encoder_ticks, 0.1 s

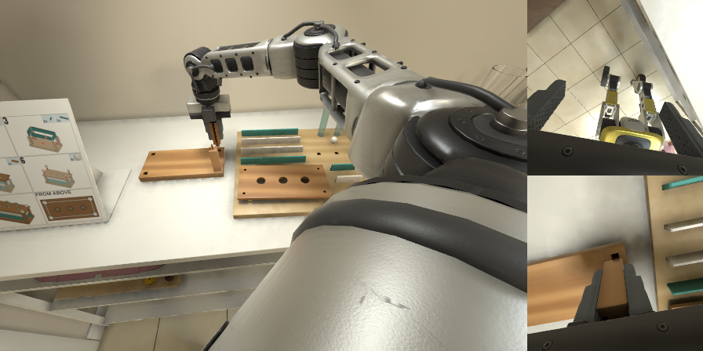R joints 88 45 -101 61 -85 78 60, 550 -361 936, 0 0 -100, -70 -71 0, 22. L joints 144 40 -112 101 132 -98 56, 365 171 1254, 0 0 -100, 0 -100 0, 110. Torso joints 464. Base. Head -49 48. Camera 91 -60 1335, 44 -51 -74, -76 -65 0
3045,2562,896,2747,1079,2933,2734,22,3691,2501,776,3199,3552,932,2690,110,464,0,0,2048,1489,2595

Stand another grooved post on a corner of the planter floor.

3037,2560,895,2743,1078,2926,2733,0,3691,2502,776,3199,3552,932,2690,110,464,0,0,2048,1488,2595
